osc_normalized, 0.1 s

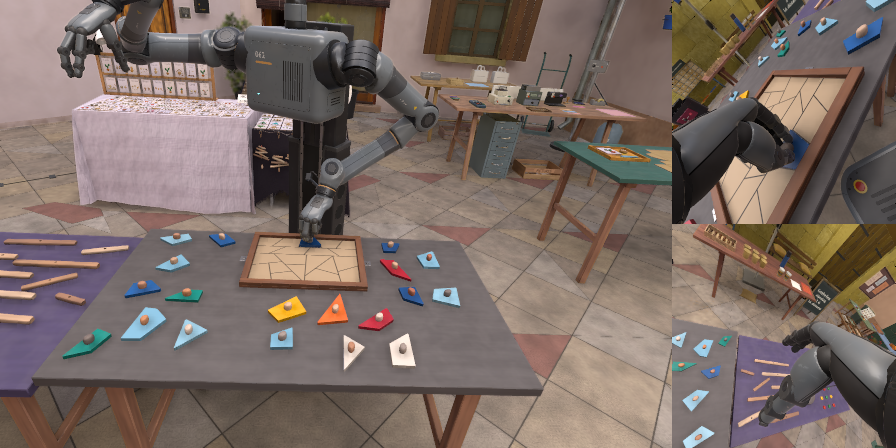R 525 -209 527, 0 0 -100, 100 0 0, 96, tips 17 -13 122, 29 106 123, 6 107 125, -13 40 67. L 185 154 38, 1 0 -100, -100 -1 -1, 10, tips 16 -34 124, 25 -60 126, 6 -60 125, -13 -42 56. Base. Camera 1073 706 674, -77 -40 -49, -49 87 6

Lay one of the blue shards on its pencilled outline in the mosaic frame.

[0.000, 0.000, 0.000, 0.000, 0.000, 0.000, -1.00, 0.000, 0.000, 0.000, 0.000, 0.000, 0.000, 0.000, 0.000, 0.000, 0.000, 0.000, 0.000, 0.000, 0.000, 0.000, 0.000, 0.000, 0.000, 0.71, 0.001, 0.011, 0.000, 0.000, -0.009, 0.000, 0.000, 0.000, 0.000, 0.000, 0.000, 0.000, 0.000, 0.000, 0.000]
